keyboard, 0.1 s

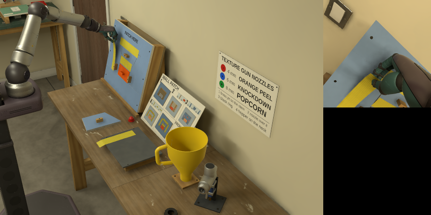R -302 1007 2416, 33 94 12, 82 -34 46, 0, tips 15 41 124, 24 53 125, 7 51 125, -10 43 56, -22 42 51. Base. Camera 1334, 0 53 85, 100 -1 0

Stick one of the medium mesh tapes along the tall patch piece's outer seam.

> q1
